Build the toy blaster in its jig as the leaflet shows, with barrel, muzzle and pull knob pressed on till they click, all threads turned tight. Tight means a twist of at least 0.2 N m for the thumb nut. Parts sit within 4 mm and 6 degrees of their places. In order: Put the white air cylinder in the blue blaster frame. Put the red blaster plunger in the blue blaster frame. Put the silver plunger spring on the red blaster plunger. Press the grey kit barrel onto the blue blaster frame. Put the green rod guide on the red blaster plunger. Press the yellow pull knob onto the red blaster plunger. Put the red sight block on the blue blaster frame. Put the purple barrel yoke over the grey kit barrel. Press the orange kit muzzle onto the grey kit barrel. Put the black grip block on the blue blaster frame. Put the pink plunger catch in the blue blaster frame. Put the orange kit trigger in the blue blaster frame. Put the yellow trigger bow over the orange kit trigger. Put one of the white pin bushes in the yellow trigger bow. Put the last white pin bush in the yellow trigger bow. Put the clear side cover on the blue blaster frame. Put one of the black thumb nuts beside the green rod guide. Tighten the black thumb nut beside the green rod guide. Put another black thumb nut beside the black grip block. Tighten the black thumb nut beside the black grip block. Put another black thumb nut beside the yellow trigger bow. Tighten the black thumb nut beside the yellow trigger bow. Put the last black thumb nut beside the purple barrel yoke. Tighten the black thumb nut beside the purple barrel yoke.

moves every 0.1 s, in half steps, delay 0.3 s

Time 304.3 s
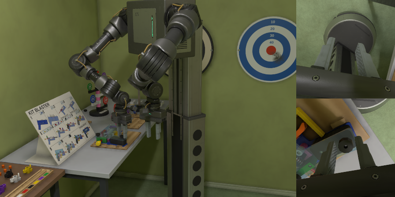C514 R460664682501600500580499440033e406569705 L500636603500600500417500556037e501544544

R500500500500378500500e500500500
R500500500500380500500e501498498
R500500500500378500500e499498496
R500498500498380501500e498498499
R500500500498378501500e499498498
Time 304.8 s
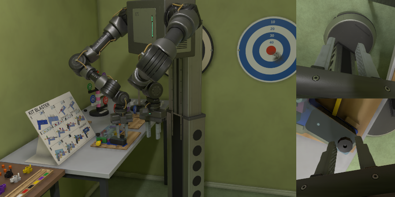C514 R460664682501600500591500542033e406568705 L500636603500600500417500556037e501544544

R499500502500378500500e499496496
R500500500500388500483
R500500500500426500500
R500498500500468500500
hold
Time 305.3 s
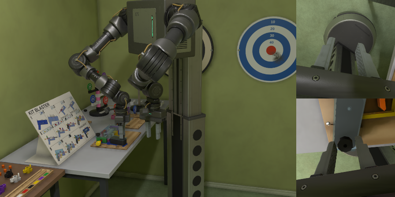C514 R460664682501600500497500600033e406567703 L500636603500600500417500556037e501544544

hold
hold
R500500500500508500500
R500500500500546500490
R500500500500588500500
R500500500500610500500
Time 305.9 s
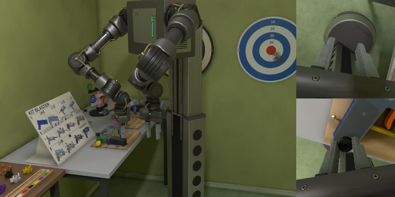C514 R460664682501600499474501596023e406566701 L500636603500600500417500556037e501544544

R499500502501614498500
R499500502501616498500
R500500500501616498500
R500500500501616498500
R500500500501616498500
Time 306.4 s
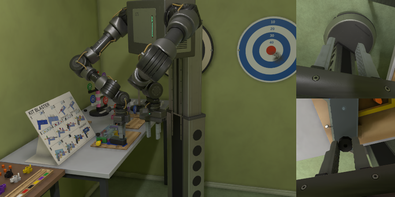C514 R460664682500600499552501586023e408573711 L500636603500600500417500556037e501544544

R499500502501614498500
R501500502501614498500
R501500502501616498500e513516521
R502500501501614498500e505508510
R500500500501614498500e498498501
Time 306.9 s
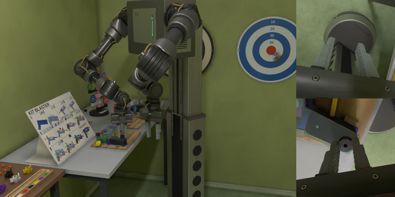C514 R460664682500600499600500501023e412579720 L500636603500600500417500556037e501544544

R500500500499614498500e499498504
R500500500499616498500e497498503
R502500501499616498500e497498503
R502500499499616498500e500502506
R502500499499616498500e502502507
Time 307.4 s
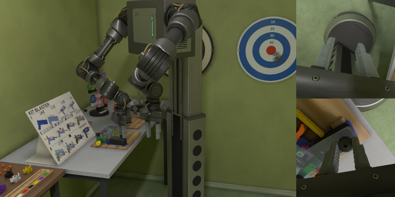C514 R460664682500600500562500421023e413580720 L500636603500600500417500556037e501544544

R501500498499616498500e503504509
R501500498498614499500e499498504
R502500501500616500500e501502504
R502500501500610500500e498498499
R502500501500574500500
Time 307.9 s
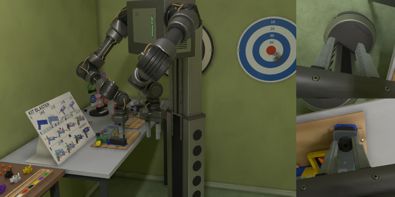C514 R460664682500600500465500406023e413581721 L500636603500600500417500556037e501544544

hold
hold
hold
R500500500500504500510
hold
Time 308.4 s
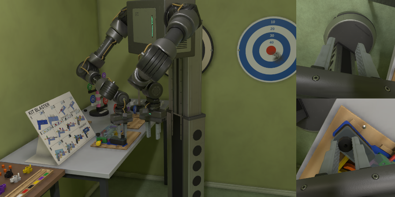C514 R460664682500600500413500451023e413580721 L500636603500600500417500556037e501544544

hold
hold
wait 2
R500490500e490492491
R500470500e480480475
R498464506500500500503e473470471
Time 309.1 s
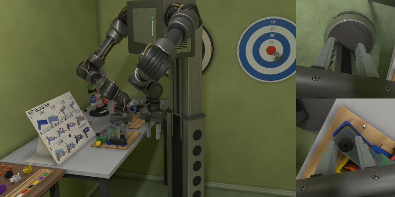C514 R460664682500600500412500452033e413581721 L500636603500600500417500556037e501544544

R498476520500502500500e476474489
R497488545e478486523
R495488578501506498500e480492559
R491484604501508498500
R490480620500508500500
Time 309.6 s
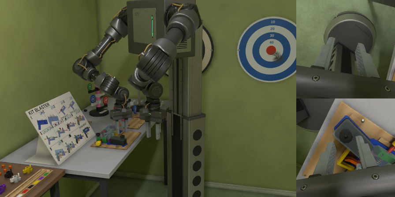C514 R459658686500600499412500453036e408575719 L500636602500600500417500556037e501544544

R490478629500508500500
R489478631500510500500
R489480631500510500500
R491482631500508500500
R491486631500508500500e552410714
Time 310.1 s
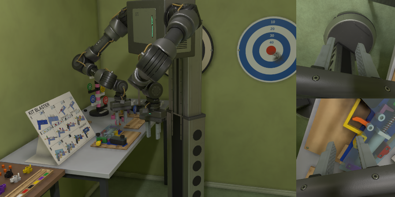C514 R457653716501600499408500460036e403571750 L500636603500600500417500556037e501544544

R489492631500510500500
R486498629498510499500
R482504626498508501500
R482510626498508501500
R486514629499508502500
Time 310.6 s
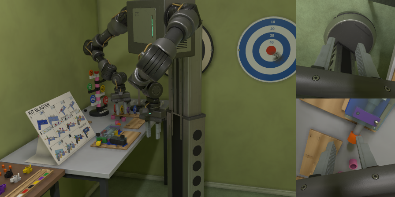C514 R455650747501600501405501468036e412555791 L500636603500600500417500556037e501544544

R487518632500510500500
R489518633500510500500
R490518622498508499500
R490514614500508500500
R492512588500506500500
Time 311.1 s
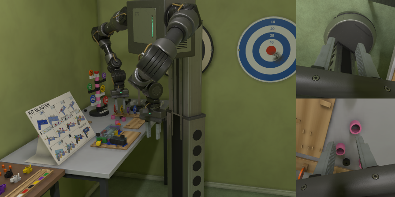C514 R451654780501600500403501475036e423535811 L500636603500600500417500556037e501544544

R496508560500504500500
R498508535
R500514519
R503526511
R505538512
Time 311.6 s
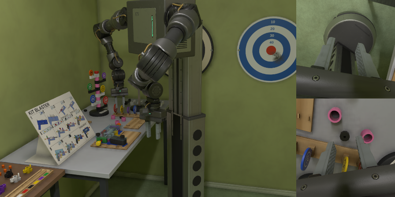C514 R449657803501600499402501480036e426529815 L500636603500600500417500556037e501544544

R505540512e498540487
R505532512
R502518507
hold
hold
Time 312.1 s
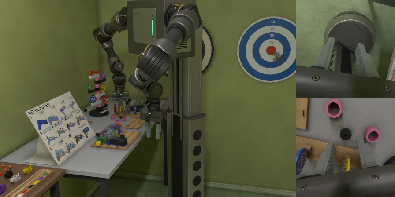C514 R450665807501600499402501480036e426535813 L500636603500600500417500556037e501544544

R500500500
hold
R500508500
R501522498501500502500
R499534498
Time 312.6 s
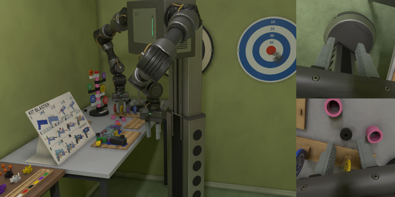C514 R450666807501600500402501480036e426538812 L500636603500600500417500556037e501544544

R499542498
R498540499
R500536500
R502522501
R502510501
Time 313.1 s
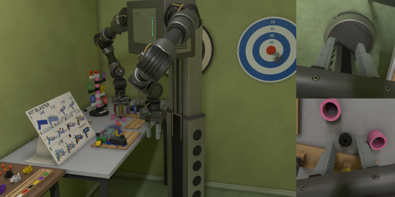C514 R450674807500600500402500480036e427546810 L500636603500600500417500556037e501544544

hold
hold
R500500500500500500481
hold
hold
hold
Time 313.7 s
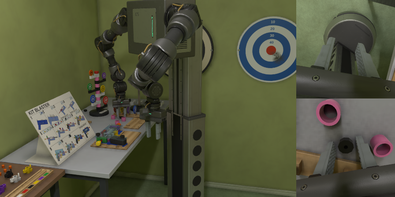C514 R450677807500600500402500480036e428549809 L500636603500600500417500556037e501544544

hold
hold
hold
R500500500500500500490
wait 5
R500490500
R500478500
R500464500
R500456500
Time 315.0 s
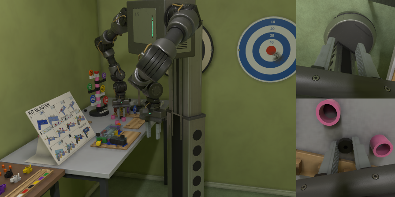C514 R450677807500600500402500480024e428549809 L500636603500600500417500556037e501544544

R500450500499500498500
R499450496
R497448489
R495450484
R494458486
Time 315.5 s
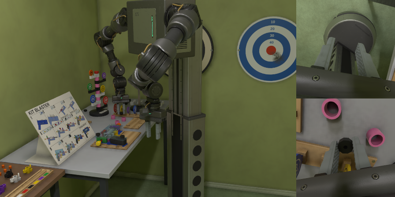C514 R450668807500600500402500480024e427540812 L500636603500600500417500556037e501544544

R498470487500498500500
R499484483500488500500
R499494475500476500500
R500500452500456500500
R501498434500436500500
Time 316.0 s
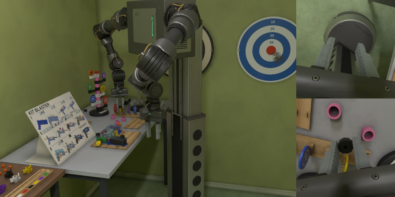C514 R449657803501600500402501479024e426529815 L500636603500600500417500556037e501544544

R499498420500424500500
R498498416500418500500e482524482
R501498415498416499500e482530478
R499496414498416501500e480532475
R500496412500416500500e481536473
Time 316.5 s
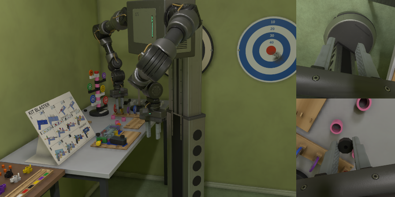C514 R449656791501600500420501440024e425531813 L500636603500600500417500556037e501544544

R500498412500416500500e480540469
R500498412500414500500e478542464
R499498414500414500500e474546456
R500496412500414500500e468546448
R501496415500416500500e464548439
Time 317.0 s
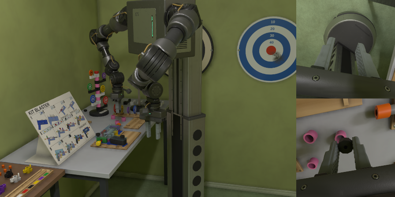C514 R449655766501600500488500401024e418542805 L500636603500600500417500556037e501544544

R501496415500418500500e460548427
R501498415500418500500e455548413
R499498414500416500500e452548397
R499498414500416500500e452544383
R499498414500416500500
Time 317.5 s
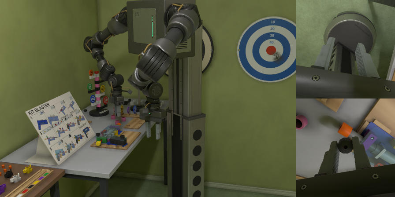C514 R449655746500600500554500416024e411551793 L500636603500600500417500556037e501544544

R498498416502418501500
R499506427502428501500
R501510442502442501500
R502510467500466500500
R502504488
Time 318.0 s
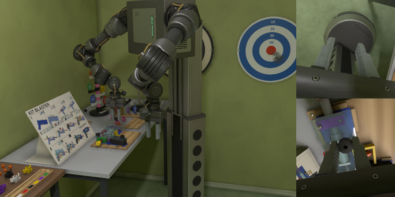C514 R449654722500600500598500482024e399563758 L500636603500600500417500556037e501544544

hold
hold
R500510500
R498520499
R499528502
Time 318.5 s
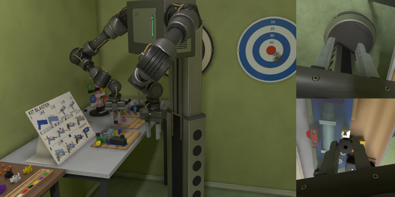C514 R449656716500600500600500503024e399565752 L500636603500600500417500556037e501544544

R499530502500502500500
R499528502
R500524500
R500516500
R500512500500506500500
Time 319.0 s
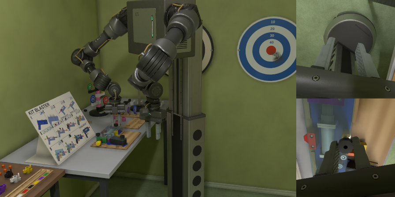C514 R449661716500600500600500502024e401566754 L500636603500600500417500556037e501544544

R500504500500544500500
R500504500500588500500e515512519
R500504500500612500500
R500504500500618500500
R500504500500620500500
